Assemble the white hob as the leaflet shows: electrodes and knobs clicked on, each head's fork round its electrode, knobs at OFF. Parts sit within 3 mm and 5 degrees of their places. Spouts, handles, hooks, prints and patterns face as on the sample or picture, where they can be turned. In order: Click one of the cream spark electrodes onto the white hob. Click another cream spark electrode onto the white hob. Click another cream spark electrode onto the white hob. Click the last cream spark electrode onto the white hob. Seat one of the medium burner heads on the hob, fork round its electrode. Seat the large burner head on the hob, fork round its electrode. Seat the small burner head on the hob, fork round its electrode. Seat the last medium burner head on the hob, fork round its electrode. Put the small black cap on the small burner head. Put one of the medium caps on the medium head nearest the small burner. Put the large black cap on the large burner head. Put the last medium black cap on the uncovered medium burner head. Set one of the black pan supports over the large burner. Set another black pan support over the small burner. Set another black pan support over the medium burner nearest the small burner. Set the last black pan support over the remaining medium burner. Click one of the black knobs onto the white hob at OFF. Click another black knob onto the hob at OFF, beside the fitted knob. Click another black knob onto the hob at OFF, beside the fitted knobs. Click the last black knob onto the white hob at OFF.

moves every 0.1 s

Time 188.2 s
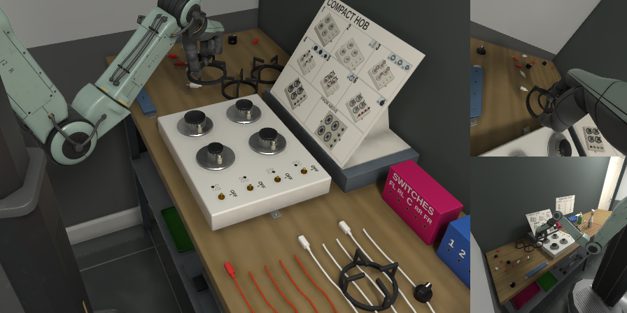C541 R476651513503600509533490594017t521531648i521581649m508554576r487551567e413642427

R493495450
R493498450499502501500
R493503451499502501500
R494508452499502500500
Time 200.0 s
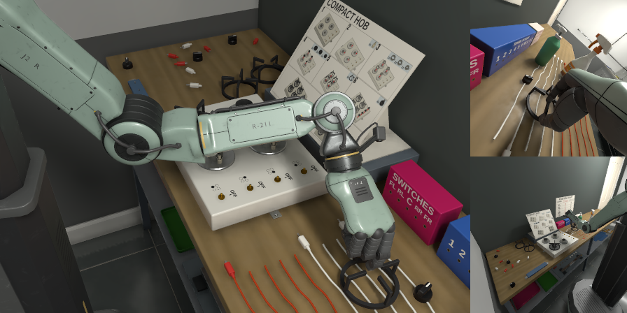C541 R555674383503600492533491406017t519531648i521581650m508553578r487550570e453626411

R484474515499495500500
R475475523499492500500
R467478529500490501500m500501499r500501499
R463483533500489501500
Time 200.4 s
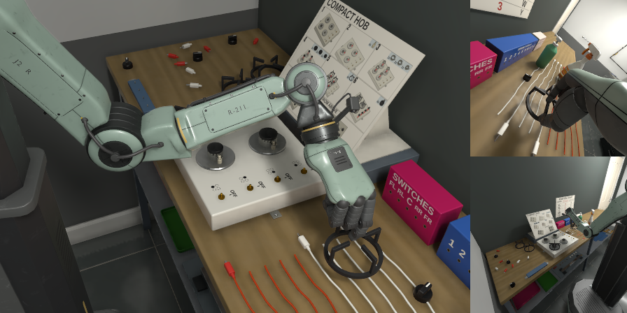C541 R546664391504600491542491410017t519531648i521581650m508554576r487551568e443632414

R461487534500488500500
R460489535500487500500
R460488535500487501500
R461488535500488501500
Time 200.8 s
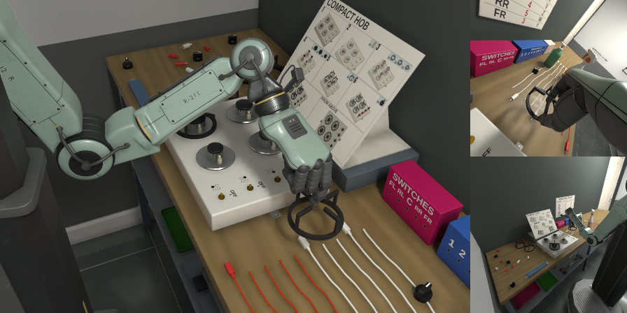C541 R527657408506600492560490421017t519531648i521581650m508554576r487551567e427640416

R461489535500488501500
R460490535500488501500
R460490536500487501500
R460491536500487501500
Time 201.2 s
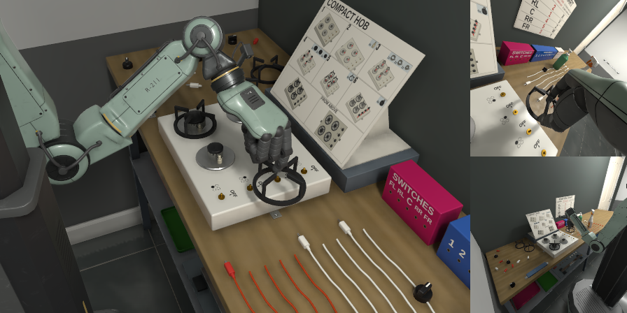C541 R512653422507600493572490431017t519531648i521581650m508554576r487551567e413643417

R460492536500488501500
R461494536501487501500
R461497536501487501500t504524493
R461502535501488500500
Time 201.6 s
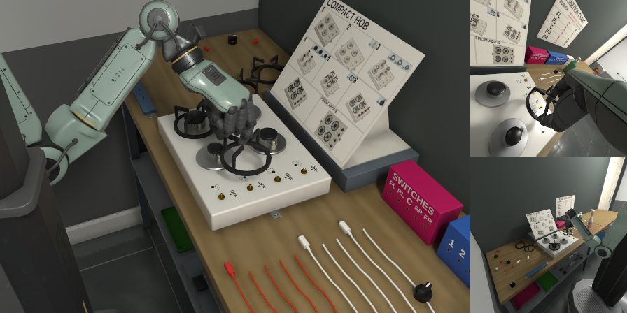C541 R493649441508600495585491449017t519531648i521581650m508554576r487551567e402645416

R462506534500488500500
R468509528500490501500
R477509521501492501500
R487507513501495501500
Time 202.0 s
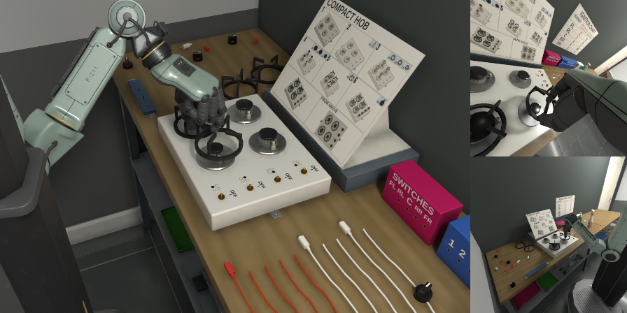C541 R479653453509600496592490462017t520531648i521581650m508554576r487551567e394646411

R495503506
R498501502
hold
hold
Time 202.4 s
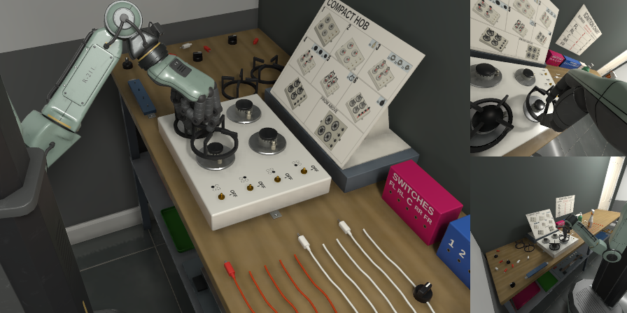C541 R477654455508600497593491464017t520531648i521581650m508554576r487551567e394646411

hold
hold
R500502501499500499500
R500506501498500498500
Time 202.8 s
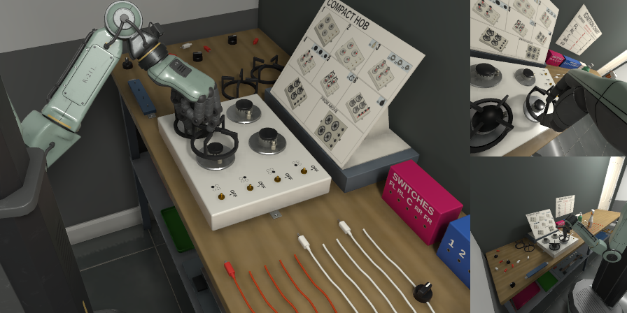C541 R477654455508600497593491464017t520531648i521581650m508554576r487551567e394646410

R500512501
R499516501499500499500
R500516500
R500513500500500499500
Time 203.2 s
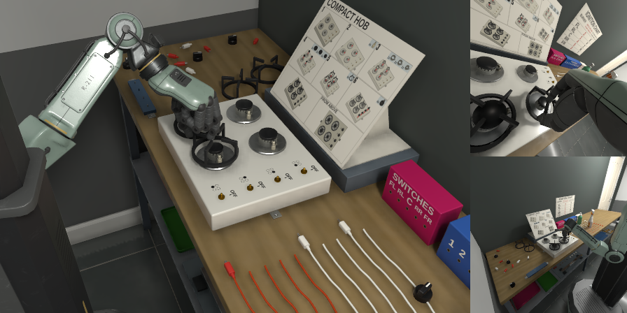C541 R477660455510599494593489464017t520531648i521581650m508554576r487551567e391646408

R500508500
R499504500
R500502500
R500501500
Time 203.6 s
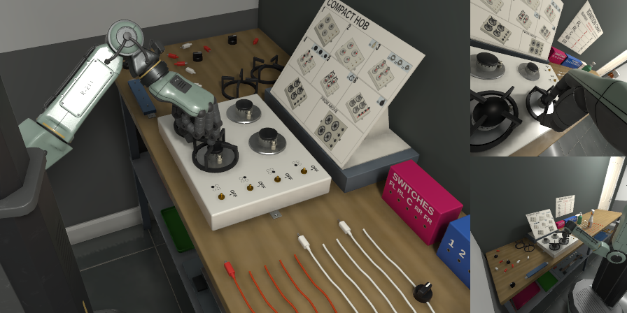C541 R477664455510599494593488464017t520531648i521581650m508554576r487551567e390646407

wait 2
R500501500t501512497i501488497
Rt500499500i500499500
Ri500501500
hold
Rt500499500i500501500
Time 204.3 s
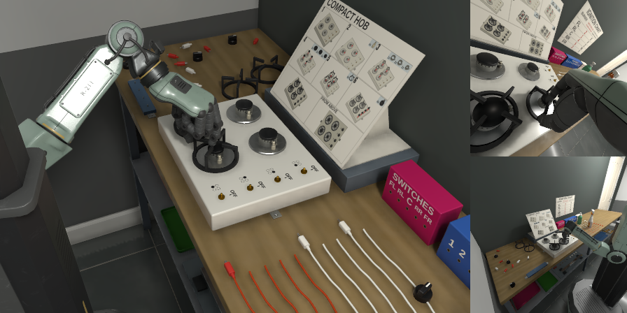C541 R478664455510599494593488464021t520529648i520584650m508554576r487551567e390646406

hold
Rt500495500i500504500m500500501r500500501
Rt500491500i500509500m500499506r500498506
Rt500493500i499509499m500499507r500497508
Rm500500507r500497508
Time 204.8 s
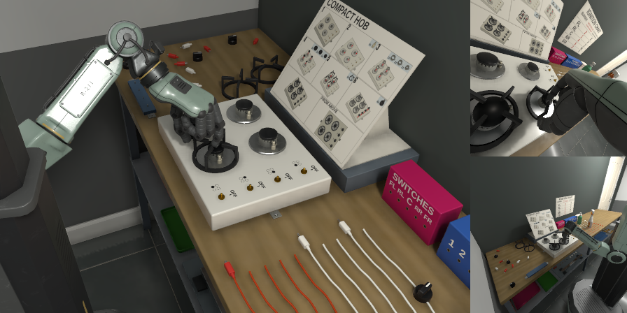C541 R478664455510599494593488464032t520522648i520592650m508553582r487549574e390646406

Ri499500500m500500507r500499506
Rm500499506r500500504
hold
Ri500499500m500499502r500500502
hold
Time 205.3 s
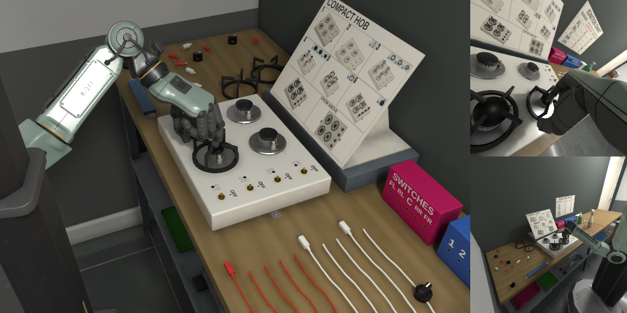C541 R478664455510599494593488464032t520521648i519592650m508552589r487548580e390646406

hold
R500498500
R500495500
R500489500
R500482501500499500500
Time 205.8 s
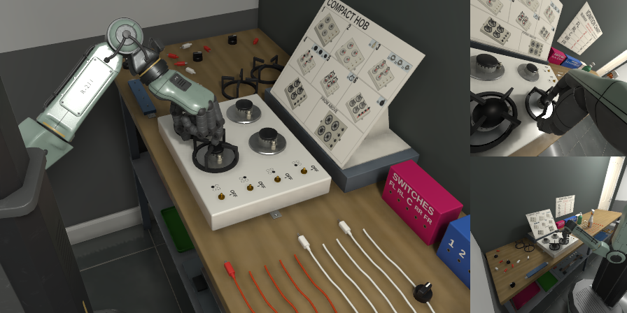C541 R477663455510599494593488464032t520521648i519591650m508552589r487548580e391646407

R503477507500497500500
R506476515500494500500
R510480528500490501500
R514486538500486501500
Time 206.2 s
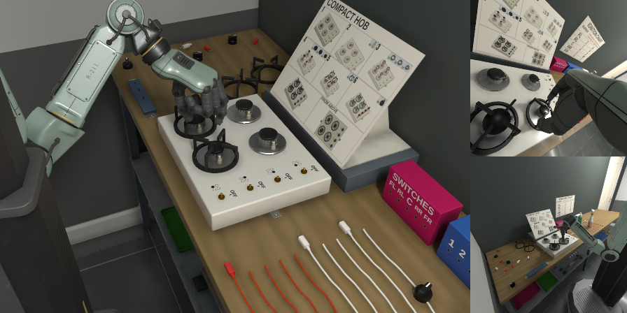C541 R479653460511599495595488471032t520521648i519591650m508552589r487548580e397646414

R517492544500483500500
R517496547501482500500
R517499548501482500500
R518502548501482500500
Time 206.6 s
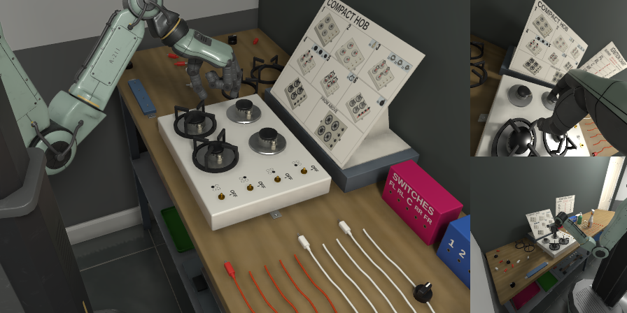C541 R487650480511599498599489496032t520521648i519591650m508552589r487548580e406644425

R518504548501482500500
R518505548502482500500
R518506548502481500500
R518506548501481500500
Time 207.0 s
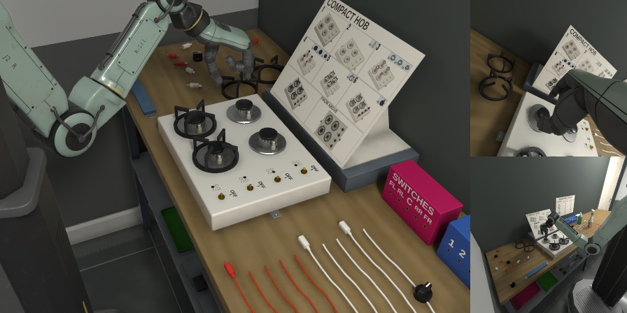C541 R496652504510600501596490527032t520521648i519591650m508552589r487548580e414640434

R518506548501482500500
R518506548502482500500
R518507548502482500500
R518507547501482500500
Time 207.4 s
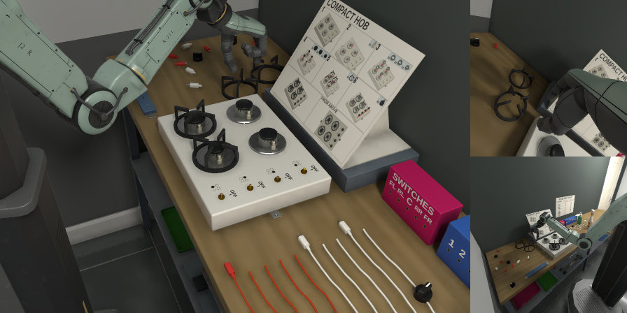C541 R504654523509600503587491549032t520521648i519591650m508552589r487548580e424634445

R517510546501482500500
R516514544502483500500
R515518540502486500500
R513521535501487500500
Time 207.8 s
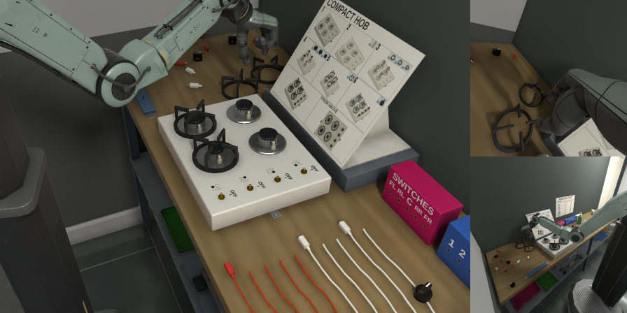C541 R512660545506600505569492572032t520521648i519591650m508552589r487548580e434624455

R511521530501488500500
R510520526502490500500
R508515520502493500500
R504509511501496500500
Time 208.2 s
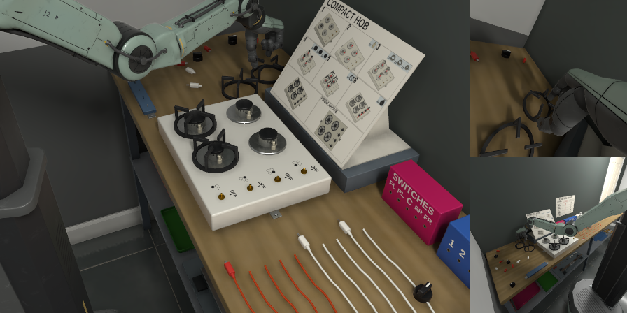C541 R517668557505600507557492582032t520521648i519591650m508552589r487548580e442614463

R502504504
hold
hold
hold
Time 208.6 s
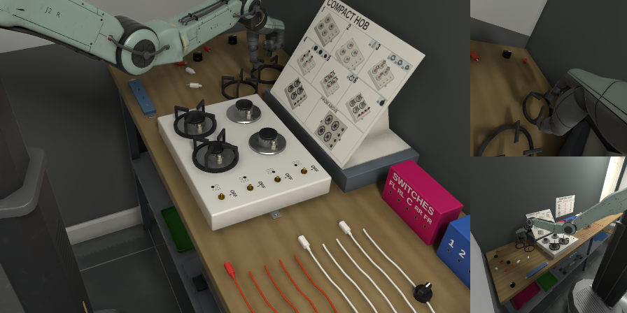C541 R517669558505600507556491582032t520521648i519591650m508552589r487548580e443612463

hold
hold
R500511500t500503500i500497500
R500521500t499506500i500493500
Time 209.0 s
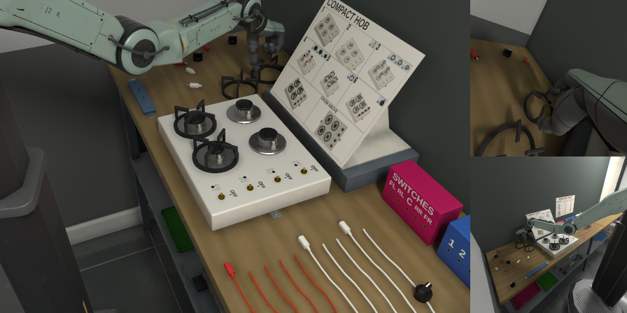C541 R517672558505600507556491582030t520522648i519590650m508552589r487548580e443612463

R500519500t500509500i501490500
R501511500t500510500i501489500
R500505500t500501500i500498500
Rt501507498i501492498m500500498r500501498
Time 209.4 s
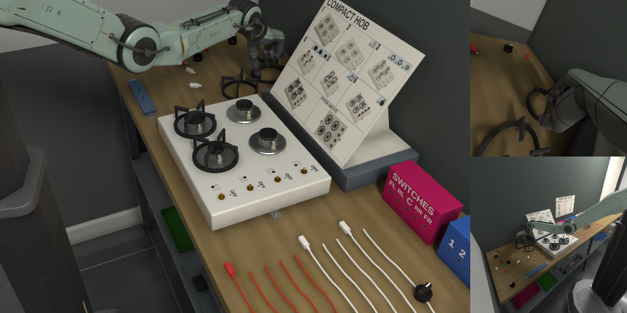C541 R518676558505600507556491582020t519529648i520583650m508552589r487548580e444612464

Rt501516496i502483495m500500496r500500496
Rt502522494i504478493
Rm500500496r500500496
Rt502523494i504477493m500500496r500500497
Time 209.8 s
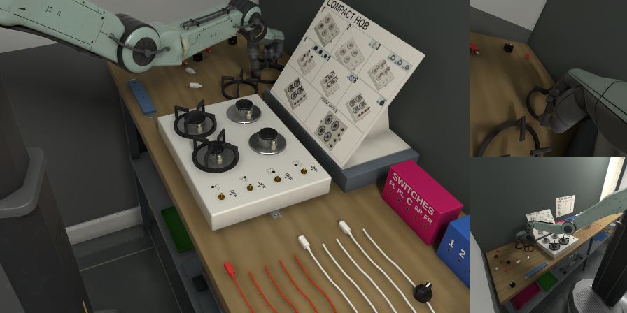C541 R518677558505600507556491582017t520530648i521581649m508552584r487549575e444612464

Rm500500496r500500497
Rm500500496r500501497
Rm500500496r500501497
hold
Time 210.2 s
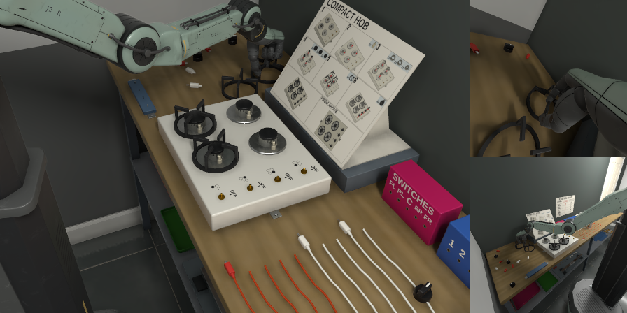C541 R518677558505600507556491582017t519531648i521581649m508552579r487549571e444612464

Rm500501497r500501497
R500500500
R500498500
R500493499t503523494m500501499r500501498
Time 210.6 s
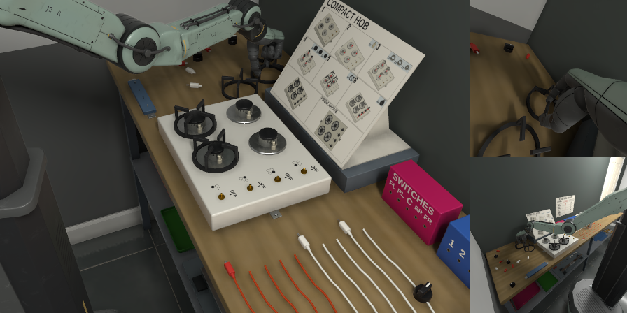C541 R518676558505600507556492582017t519530648i521580649m508553577r487550569e444612464

R500486498
R498476493501500499500
R496468486
R495463481
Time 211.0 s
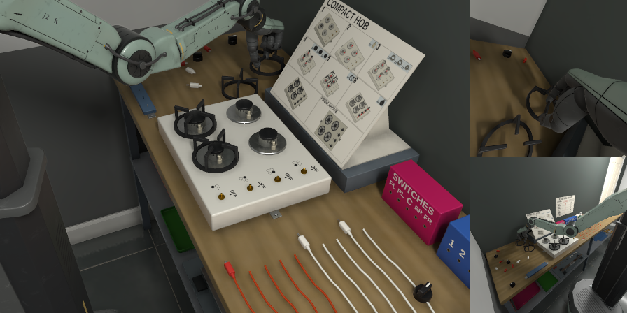C541 R516665553506600508556491582018t520531648i521581649m508554576r487551567e441616460

R494461477
R494459475
R494457473
R493456472
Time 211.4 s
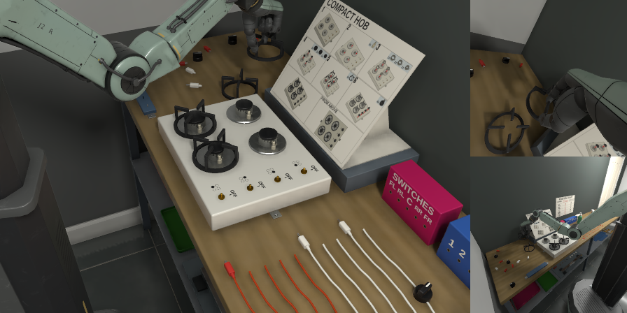C541 R514648542506600508556490582018t520531648i521581649m508554576r487551567e439622454

R492458471
R492465467
R491475462
R490487456
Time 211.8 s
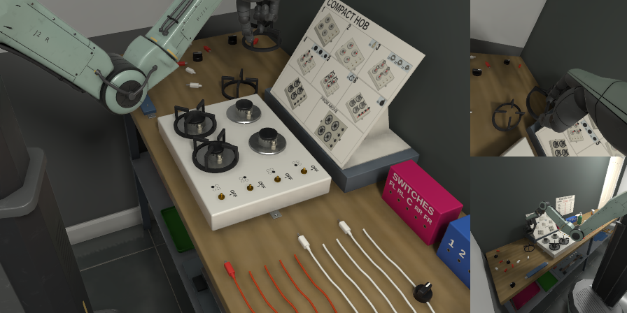C541 R509634527506599508556490582018t520531648i521581649m508554576r487551567e438625448

R491498452499501501500
R493505450499502501500
R495509450500502501500
R500513451500502501500
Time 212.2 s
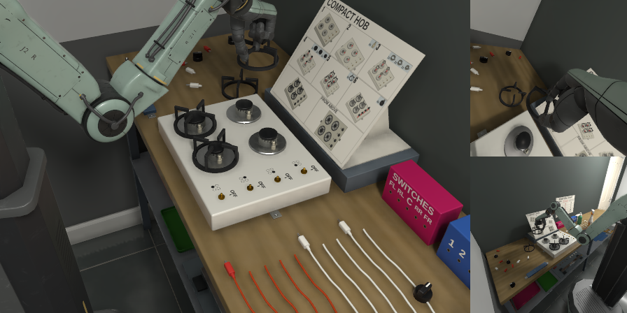C541 R506637507506600508558490581018t520531648i521581649m508554576r487551567e432633436

R506514451
R512515452
R517516454500499500500
R518517455500496500500
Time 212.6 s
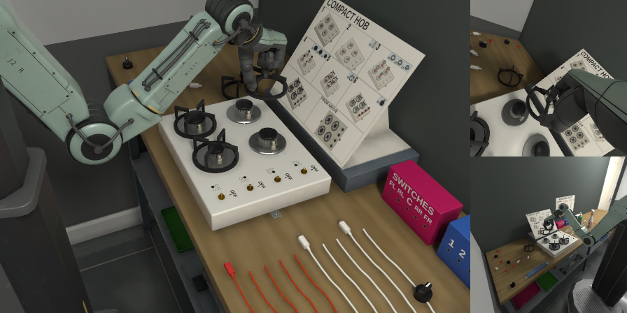C541 R511644486505600508559490580018t520531648i521581649m508554576r487551567e429638425

R516517455499493500500t504523494r500501500
R510517455499491500500
R504515456500489499500
R498513462500489499500
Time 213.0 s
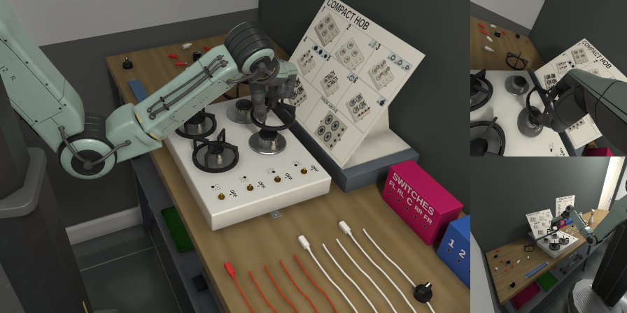C541 R515652466505600508547490588018t521531648i521581649m508554576r487552567e429639416

R495510470500491500500
R496506482499494501500
R498503493499497500500
R499501498
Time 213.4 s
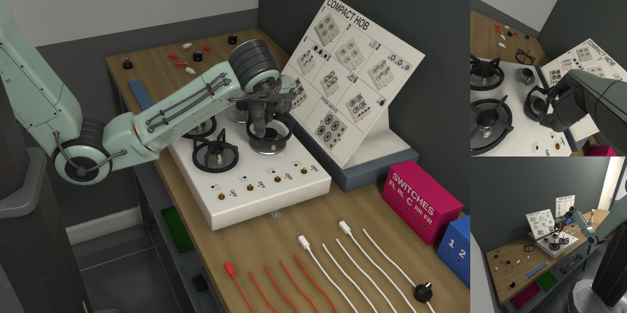C541 R514655457504600508538491592018t521531648i521581649m508554576r487552567e429639413

hold
hold
hold
hold
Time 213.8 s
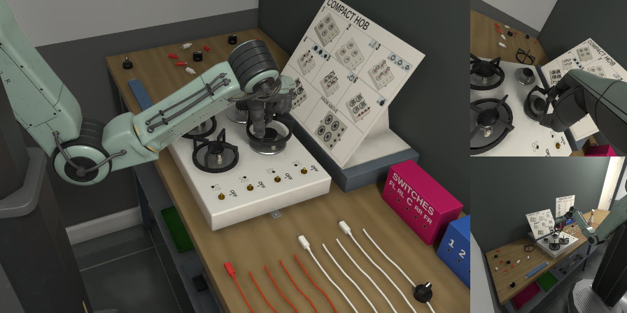C541 R514655457504600508538491592018t521531648i521581649m508554576r487552567e428639412

R499501501501499500500
R499504501500497499500
R499509500500497498500
R499514500
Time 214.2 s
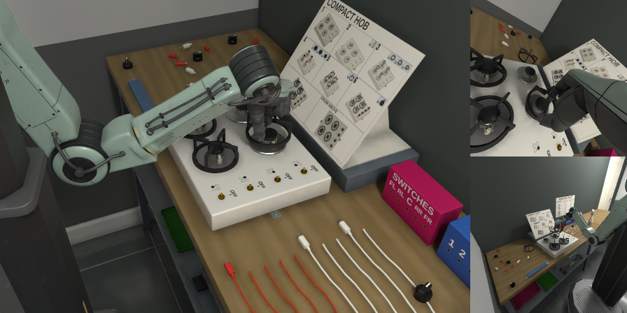C541 R513658457505600508535490593018t521531648i521581649m508554576r487552567e428639412

R499515500
R499513500
R499508500
R500504500
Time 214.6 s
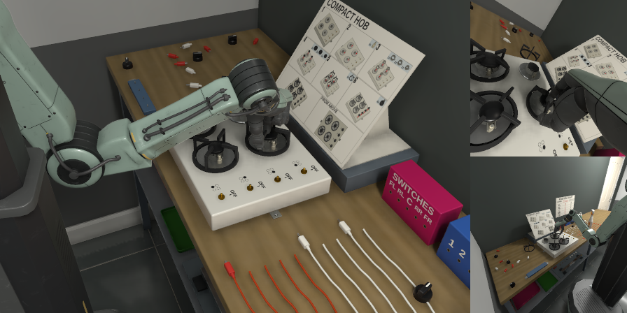C541 R513663457505600508535490593018t521531648i521581649m508554576r487552567e425640412

R500502500
Rt501523493
hold
R500501500
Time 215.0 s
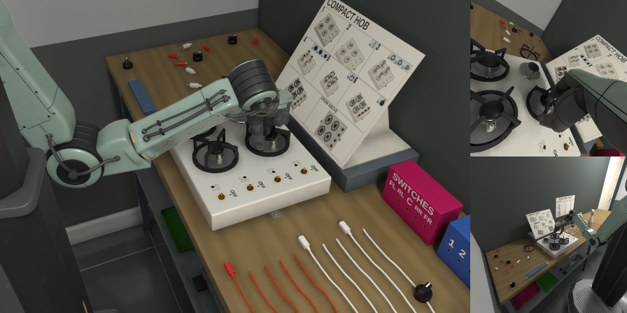C541 R513664457505599509535490593017t521531648i521581649m508554576r487552567e425640412

hold
hold
Rt501512497i501488497
Rt500499500i500499500
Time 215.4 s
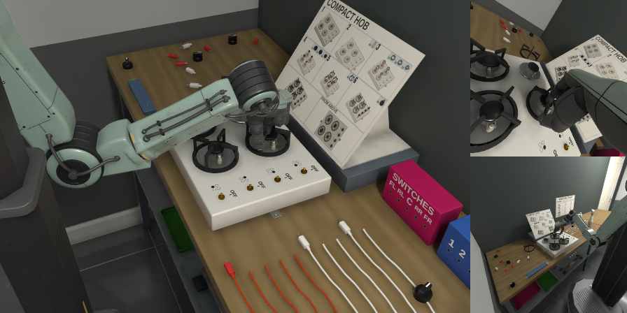C541 R513664457505599509535490593018t520530648i521581649m508554576r487552567e425641412

Ri500501500
hold
Rt500501500i500501500
R500501500t500499500i500501500
Rt500496500i500506500m500500501r500500501
Rt500492500i499510500m500499506r500498505
Ri499511500m500498509r500499506
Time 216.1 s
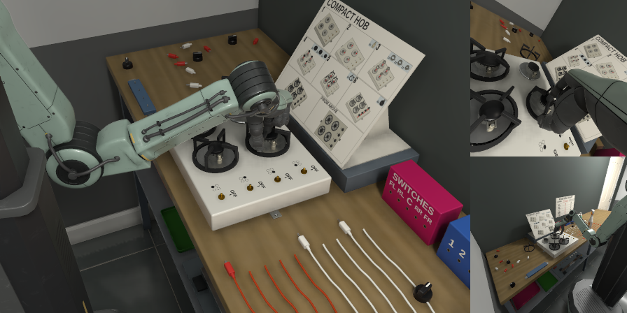C541 R513664457505599509535490593024t520526648i521585649m508554577r487552568e425641412

Rt500496500i499509500m500498509r500499506
Rt499499500m499500507r500499506
Ri499500500r500498505
Ri500497500m500501503r500498505
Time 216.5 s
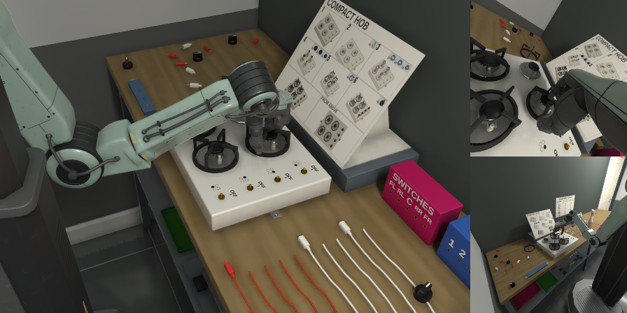C541 R513664457505599509535490593034t520521648i520595649m508552587r487550576e425641412

R500500500
Ri500497500m500500501
hold
Ri500498501
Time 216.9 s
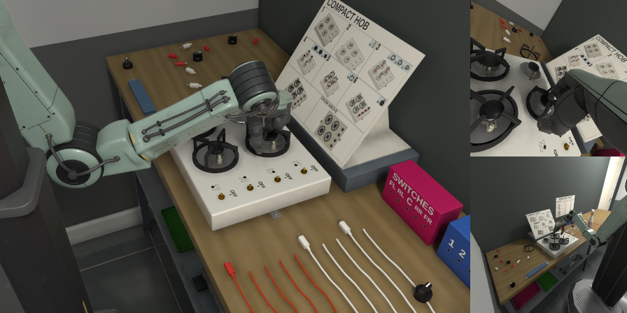C541 R513664457505599509535490593033t519521648i519592649m508553589r487548580e425641412

hold
R500500500i500499500
R500499500t501505500i501495499m500500499r500500499
R500493500t500501500i500499499m500500501r500501500
R500484501r500501500
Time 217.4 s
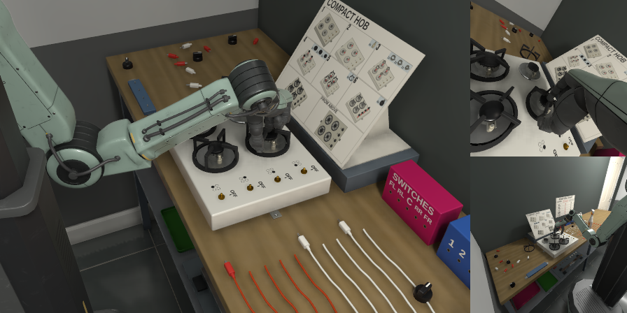C541 R513664457505599509535490593029t520523648i520589650m508553589r487548579e425640412

R499478506500499500500i499502500m500500501r500500501
R497476514500498500500
R495478525499498501500
R493483537500497501500
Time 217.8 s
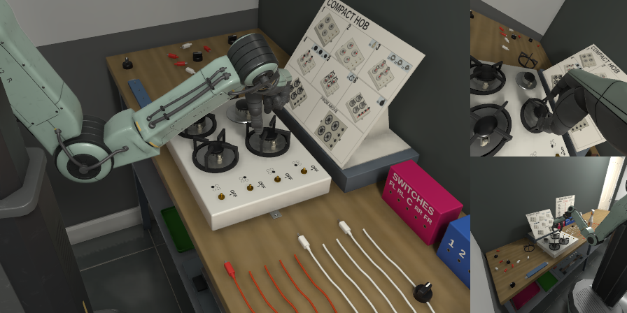C541 R512653464505600508533491594031t519522648i519591649m508553590r487548580e429639415

R491490545500496500500
R490496549500496500500
R489500551501495501500
R490503551501495501500
